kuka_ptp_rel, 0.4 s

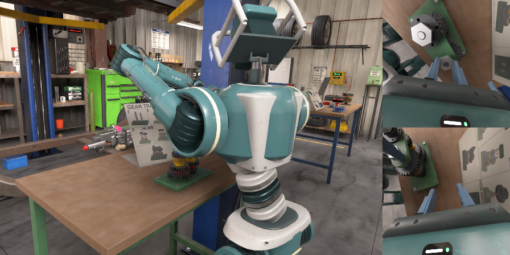R joints 97 54 -95 100 -58 68 -55, 459 -147 1018, -5 57 -82, 100 9 1, 51. L joints 120 9 -106 108 -64 72 147, 333 -33 1023, 0 0 -100, 82 -57 0, 29. Torso joints 391. Base. Camera -451 655 1305, 74 -64 -22, -65 -76 4

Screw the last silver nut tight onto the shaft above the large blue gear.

R: PTP_REL {A1 -0.01, A2 0.07, A3 0.01, A4 0.03, A5 0.01, A6 0.00, A7 -0.04}
L: PTP_REL {A1 -5.17, A2 0.92, A3 4.90, A4 0.03, A5 -4.54, A6 5.29, A7 -41.47}
L: GRIP(18.5)
